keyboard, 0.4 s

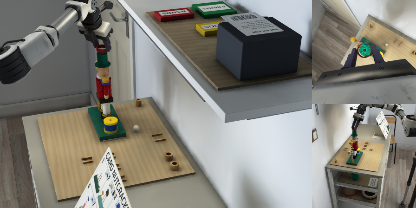R -195 705 1724, 16 86 48, 88 9 -46, 42. Base. Camera 1044, 0 48 88, 100 1 0

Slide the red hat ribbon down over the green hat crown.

> f9 s1 i1 j2 x1
